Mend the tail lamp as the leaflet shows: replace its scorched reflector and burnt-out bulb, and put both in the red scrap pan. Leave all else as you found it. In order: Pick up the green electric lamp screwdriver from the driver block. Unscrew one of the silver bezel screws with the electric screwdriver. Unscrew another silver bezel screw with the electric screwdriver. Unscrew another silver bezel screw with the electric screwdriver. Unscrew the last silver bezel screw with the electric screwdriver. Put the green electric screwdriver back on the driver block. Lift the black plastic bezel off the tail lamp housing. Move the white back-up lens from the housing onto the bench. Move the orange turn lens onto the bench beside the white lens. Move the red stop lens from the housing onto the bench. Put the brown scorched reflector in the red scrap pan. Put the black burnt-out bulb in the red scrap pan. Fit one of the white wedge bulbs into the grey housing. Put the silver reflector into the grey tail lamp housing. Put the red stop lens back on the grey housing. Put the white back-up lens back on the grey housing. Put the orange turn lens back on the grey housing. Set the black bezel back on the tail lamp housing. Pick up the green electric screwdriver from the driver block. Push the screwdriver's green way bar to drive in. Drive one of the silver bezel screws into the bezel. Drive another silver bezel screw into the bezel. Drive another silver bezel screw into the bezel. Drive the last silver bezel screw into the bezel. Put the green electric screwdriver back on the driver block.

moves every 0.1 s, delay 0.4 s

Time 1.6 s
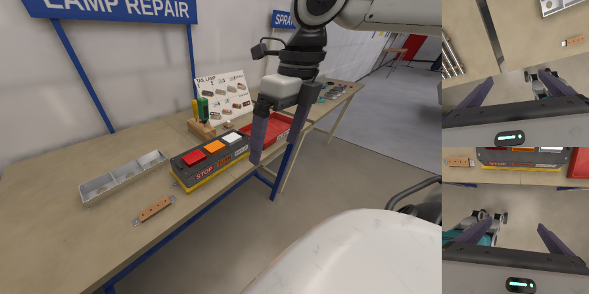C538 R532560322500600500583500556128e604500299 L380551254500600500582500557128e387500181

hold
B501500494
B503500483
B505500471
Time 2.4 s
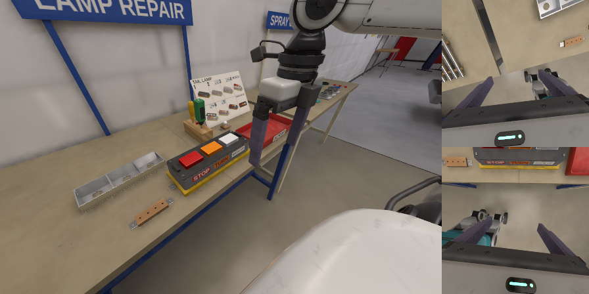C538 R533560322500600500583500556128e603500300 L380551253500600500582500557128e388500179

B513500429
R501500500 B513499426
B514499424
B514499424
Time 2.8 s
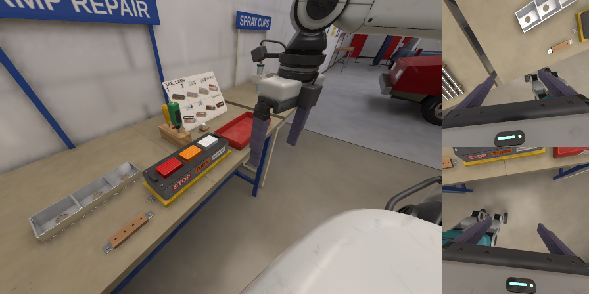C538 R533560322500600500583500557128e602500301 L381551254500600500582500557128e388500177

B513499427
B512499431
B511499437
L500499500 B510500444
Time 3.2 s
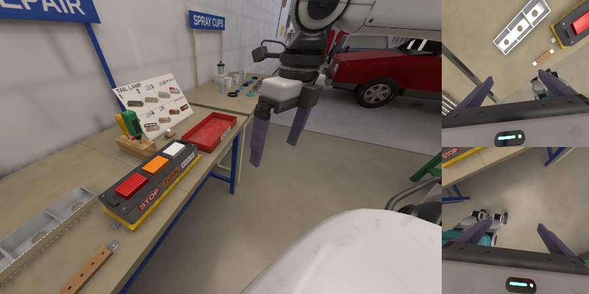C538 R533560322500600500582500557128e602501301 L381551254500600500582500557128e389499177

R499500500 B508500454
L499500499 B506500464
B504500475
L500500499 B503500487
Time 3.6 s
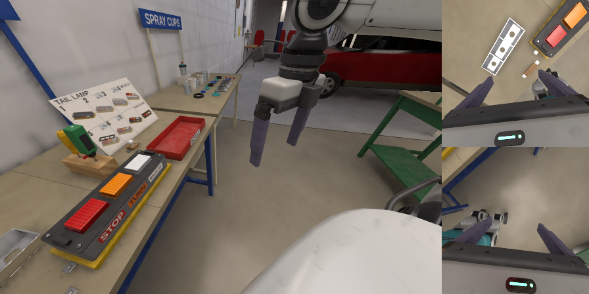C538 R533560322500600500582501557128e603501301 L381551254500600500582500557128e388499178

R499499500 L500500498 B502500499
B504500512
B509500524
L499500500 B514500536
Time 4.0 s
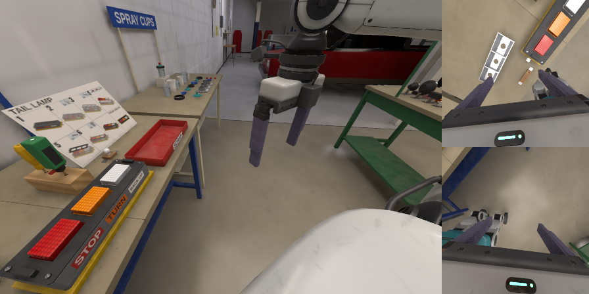C538 R533560322500600500583501557128e604500300 L380551254500600500582500557128e387499180

R498501501 B518501546
B522501556
L499500499 B525501564
B527502570
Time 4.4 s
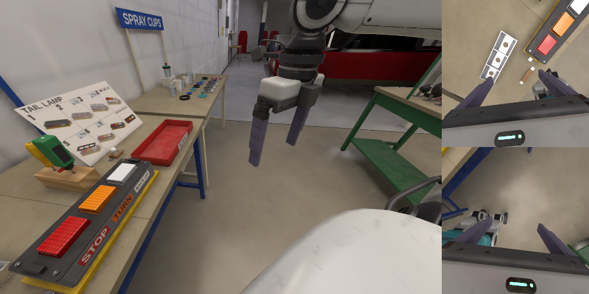C538 R532560322500600500582500557128e605500298 L380551253500600500582500557128e387500182

R499500501 B528502573
L499501499 B529502575
B529502575
B528502573
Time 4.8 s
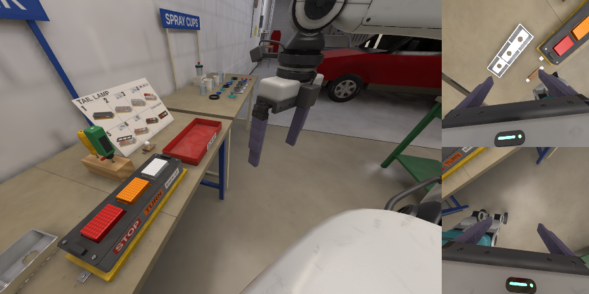C538 R532560322500600500582500557128e607500296 L380551253500600500582500557128e387500182

B526502568
B524501562
R501500499 B521501554
L501499500 B517501544
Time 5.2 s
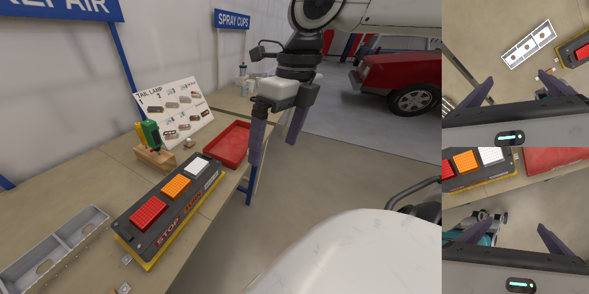C538 R532560322500600500582500557128e603499299 L380551253500600500582500557128e387500180

L501499500 B512501533
B508500521
L501500500 B503500509
R502500500 L501500501
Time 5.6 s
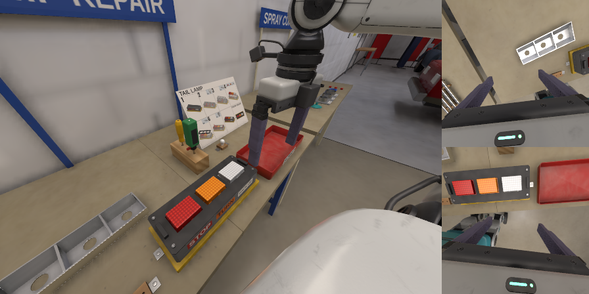C538 R532560322500600499583500557128e605499297 L380551253500600500582500557128e387500181

hold
hold
hold
hold
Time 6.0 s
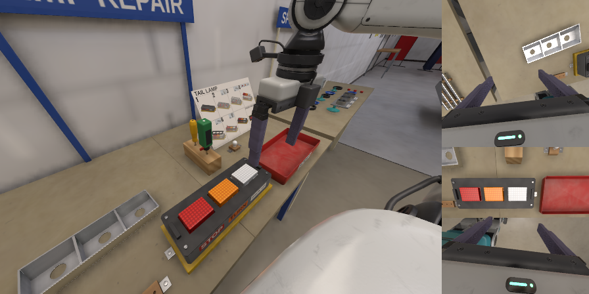C538 R532560322500600500583500557128e604499299 L380551253500600500582500557128e387500180

hold
R501500501500501501500
R502500503500502501500
R503500505500502502500e505504497
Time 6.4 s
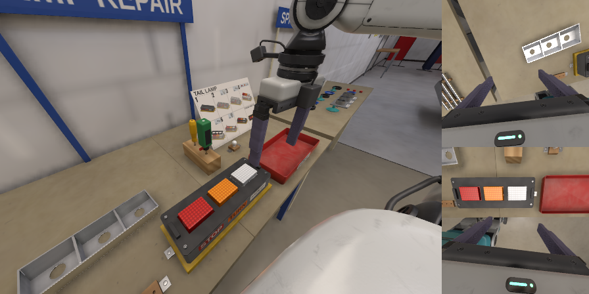C538 R533560322500600500582500557128e604500299 L380551253500600500582500557128e387500180

R504500506501503503500e507505495
R505500506501504504500e509508495
R506500507500505504500e510510496
R506501509500505505500e510512496
R505502510501505506500e512515495
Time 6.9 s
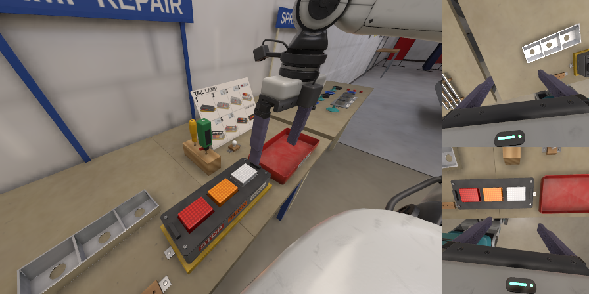C538 R533560323498600500584502555128e605501299 L380551253500600500582500557128e387500180

R505502510501505506500e512516495
R505503510500505507500e511519497
R503505511499505507500e511520498
R502506511499504507500e509520499
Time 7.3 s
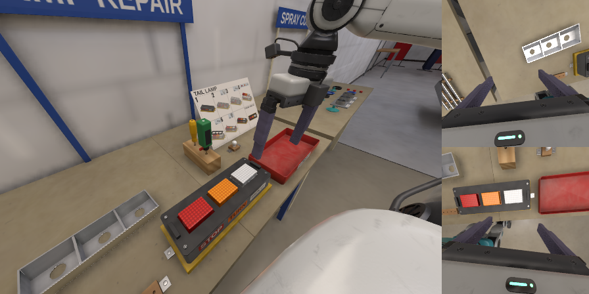C538 R536560326491600501587508549128e610506297 L380551253500600500582500557128e387500180

R499506510500504507500e508523501
R497507510500503508500e506525503
R494508510499502508500e504525505
R491509510499501507500e501524508
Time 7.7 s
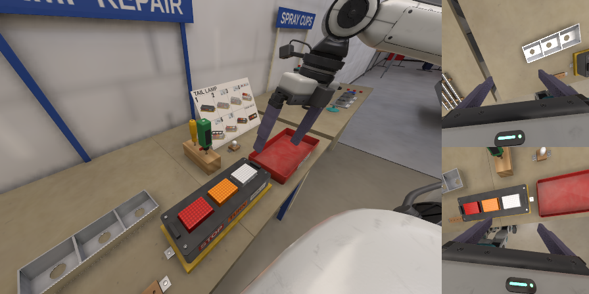C538 R537562331480598502589517542128e615515296 L380551253500600500582500557128e387500180

R487509509499500506500e498525512
R484508509500499506500e496522513
R481507508500498506500e493519515
R478506507501497505500e490517518
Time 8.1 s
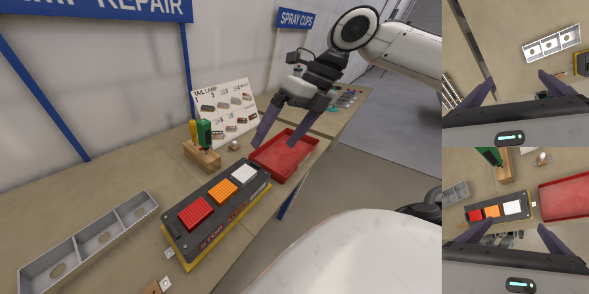C538 R537565335470595502588527538128e618525297 L380551253500600500582500557128e387500180

R476505507501496504500e487515518
R475503506502495503500e485512520
R475502505503495501500e484506519 Le500498500
R474501505504495500500e483501518 Le501500500
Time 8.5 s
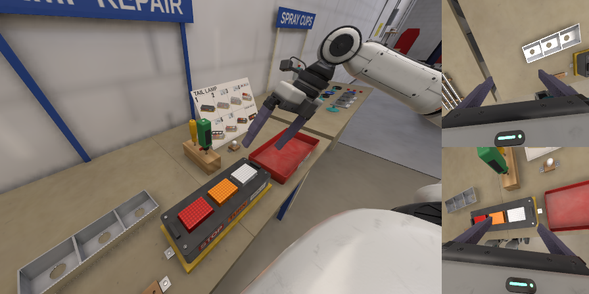C538 R529569339459591500584537539128e616535302 L380551253500600500582500557128e387500180

R473499506505494500500e481497519 Le501501500
R474498505506494499500e481494518 Le500501500
R478497505506495498500e482490515 Le500500500
R480496505506495497500e483487513
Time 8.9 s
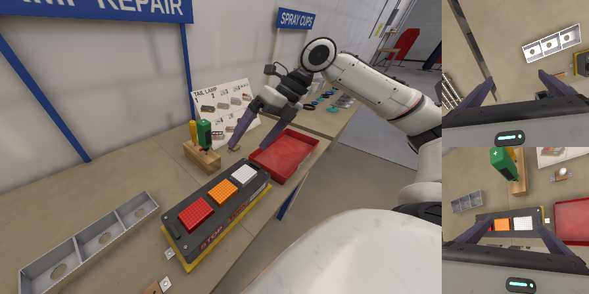C538 R519571342456590499580540545128e610541310 L380552253500600500582500557128e387500180

R482495506507496496500e484487512
R485494506508497496500e486485509
R488494507508497496500e487484507
R490493508508497496500e488482505
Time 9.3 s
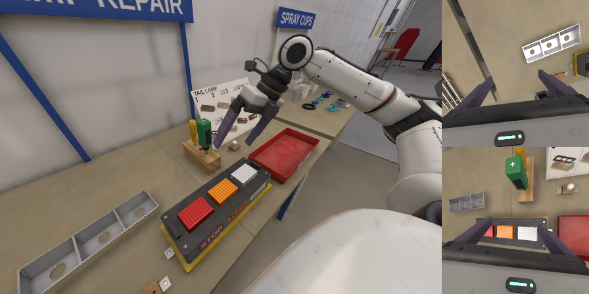C538 R508570344458591503576534555128e601538318 L380551253500600500582500557128e387500180

R492493508507498496500e488482504
R494493508507499496500e490482502
R496494508507499496500e492484501
R497493507507499496500e494486500
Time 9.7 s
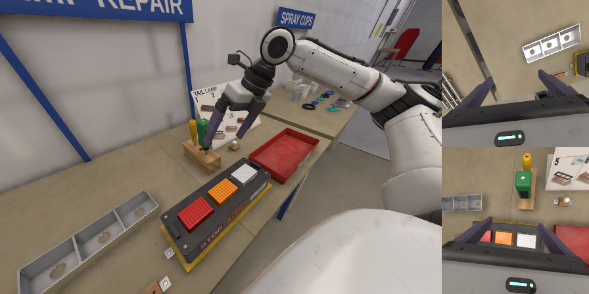C538 R502568347463592510575524562128e594531323 L380551253500600500582500557128e387499180

R498494507506500497500e494486499
R499495506505500497500e495488499
R500495505503500498500e496493500
R500496503502500499500e498494499
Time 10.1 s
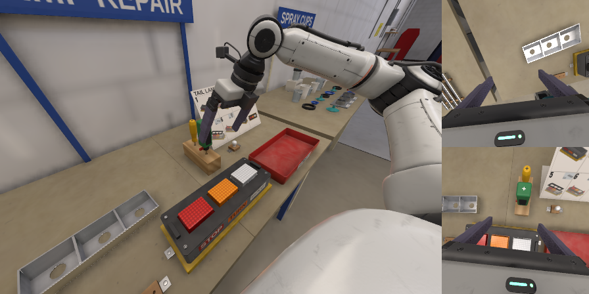C538 R498564351469593520574510566128e590524324 L380551253500600500582500557128e387499180

R500498502502500499500
hold
hold
R495500507500500500460
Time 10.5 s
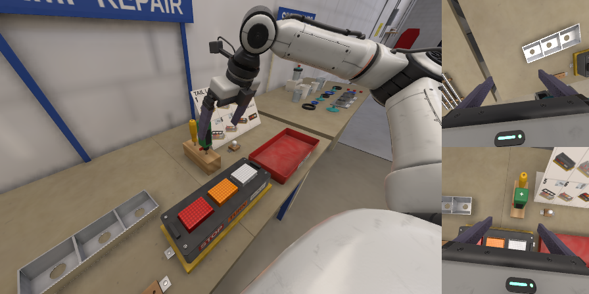C538 R498562353473593527574502567128e588519324 L380551253500600500582500557128e387499180

R490500515500500500460
R486500521500500500460
R484500523
R486500520500501500469
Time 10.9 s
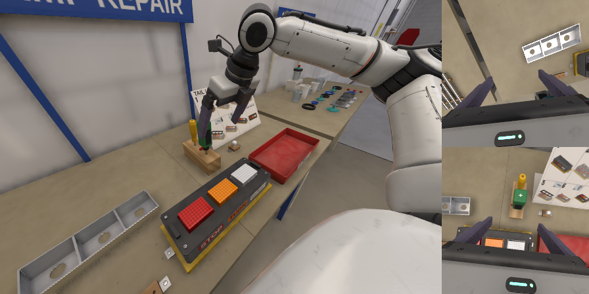C538 R498561354474592529574500567128e587517324 L380551253500600500582500557128e387499180

R490500515
R494500508501500501500
R498499503
hold
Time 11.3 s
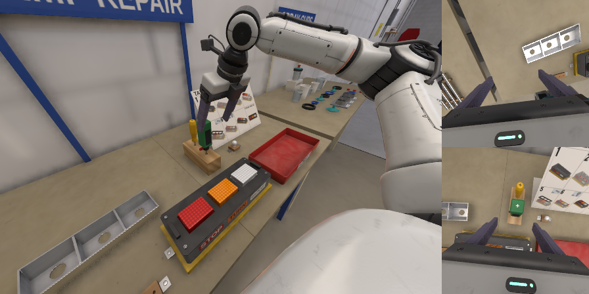C538 R493561361474592528574500567098e581516327 L380551253500600500582500557128e387499180

hold
R496510503
R493521506500501500500e495503503
R492528508e493504504
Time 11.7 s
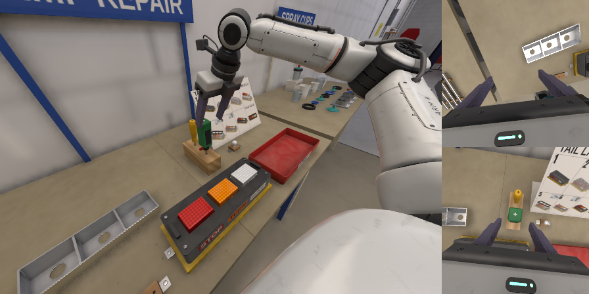C538 R489561366474592528575501567078e577516328 L380551253500600500582500557128e387499180

R491529508
R491530509
R492530509
R493526508501500500500
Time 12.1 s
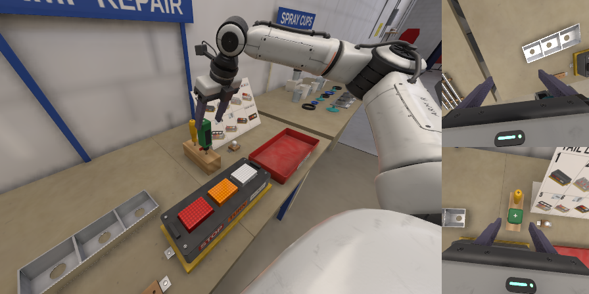C538 R488564367474592529575501566078e576517329 L380551253500600500582500557128e387499180

R494520507
R497511504
hold
hold
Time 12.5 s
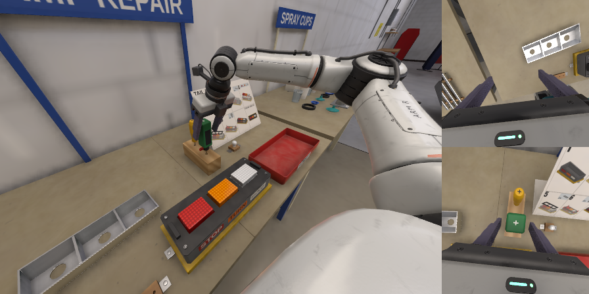C538 R484579372474592529575500566078e573521331 L380551253500600500582500557128e387500180

R500500500500500500460
R500500500500500500460
R500500500500500500460
R500500500500500500465
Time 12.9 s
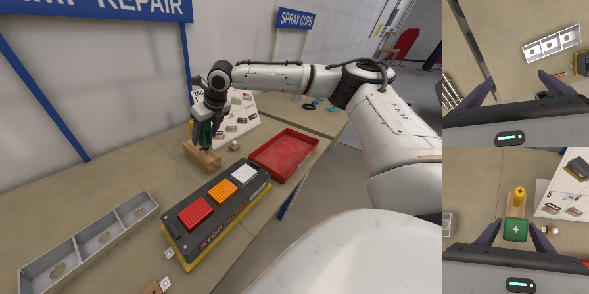C538 R482584373474592529575500566078e572523332 L380551253500600500582500557128e387500180

hold
hold
hold
hold
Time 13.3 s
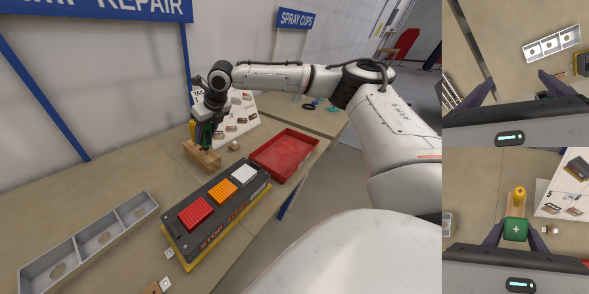C538 R482585373474592529575500566046e572523332 L380551253500600500582500557128e387500180

hold
hold
hold
hold
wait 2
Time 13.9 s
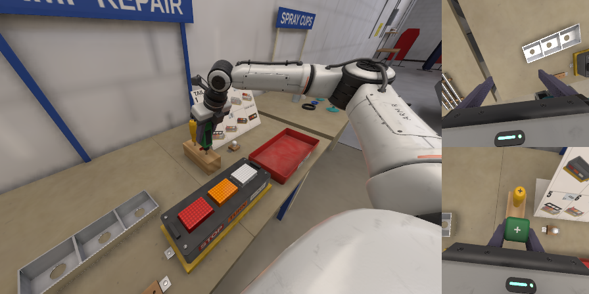C538 R482584373474592529575500566042e572523332 L380551253500600500582500557128e387500180

hold
L502500503501499499500
L506501508502498499500
L510502513503497498500
L515503517504495497500
L519504521506493495500
L525504526507492493500
L530503530507490492500
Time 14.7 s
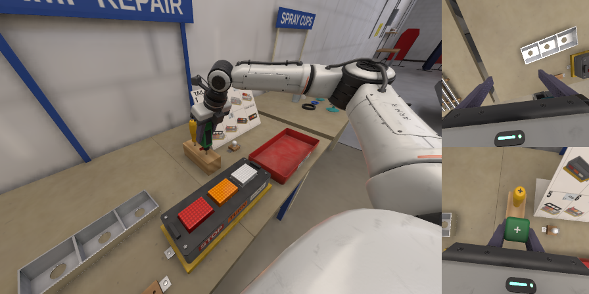C538 R482584373474592529575500566042e572523332 L382552256501600502581498558128e387500181

L536503533507488490500
L541502535508487487500e500499510
L546500536508485484500e500500511
L552498537507483481500e499501513
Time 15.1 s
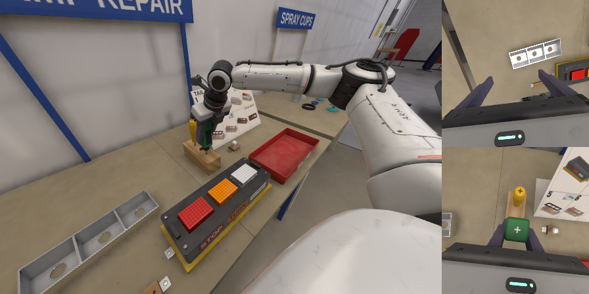C538 R482584373474592530575500566042e572523332 L392553266509599511573486566128e387500184

L557496537505482478500e499502515
L561492536503480475500
L564489535501478472500
L566485533498478469500
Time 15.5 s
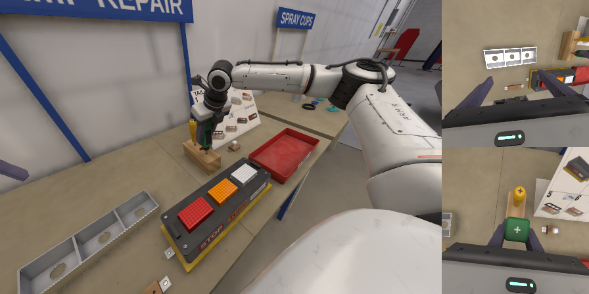C538 R482584373474592530575500566042e572523332 L411554281525594525553465578128e387499189

L566481530494477465500
L564478528491477463500
L561476525488477461500e498509520
L557474523484476459500e498511521
